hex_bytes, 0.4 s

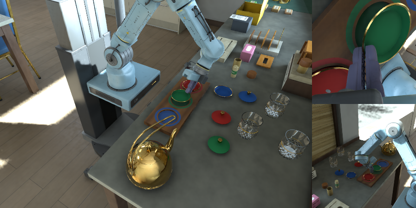R 151 609 749, -43 84 -31, -69 -54 -49, 3. Camera 660, 0 68 73, 100 -1 0

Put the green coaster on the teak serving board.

8157C48787EC7F17FAFFF
